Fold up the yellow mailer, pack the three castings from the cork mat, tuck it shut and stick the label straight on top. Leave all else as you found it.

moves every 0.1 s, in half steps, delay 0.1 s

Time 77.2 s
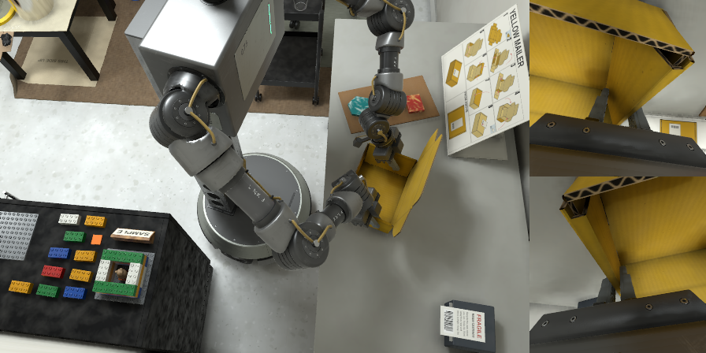C565 R564816348548585477543500590009e502731309 L587818399548585478542500591028e572727470

L508498513495500503490
L505498510490500505491
L507496511487500507491
L506496508488500505493
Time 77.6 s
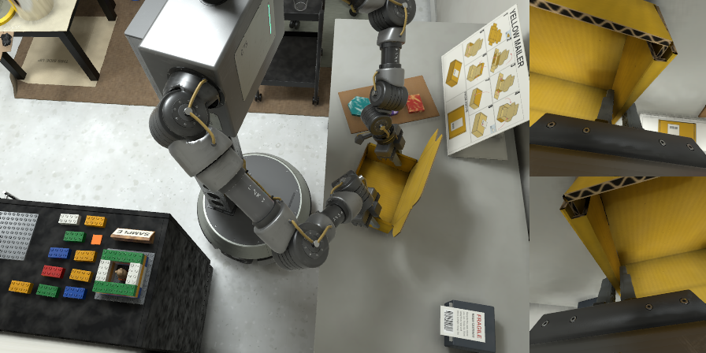C565 R564816348548585477543500590009e502731309 L588817400546585474542504590013e573726475

L505496506497500501494
L503496503505500497494
L502496501510500495494
L502498501510500495500
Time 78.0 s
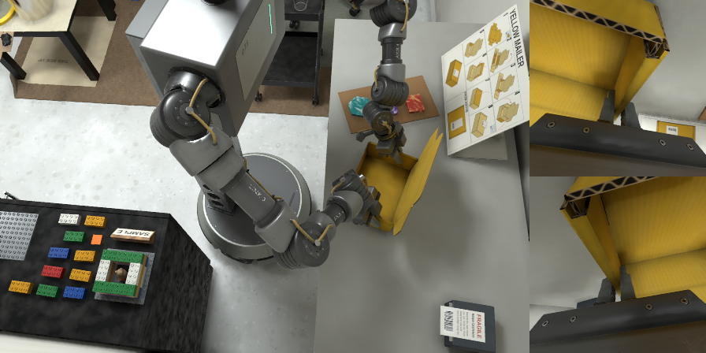C565 R564816349548585478543499590009e502731309 L589817402546585473543506590011e573726476

hold
hold
hold
hold
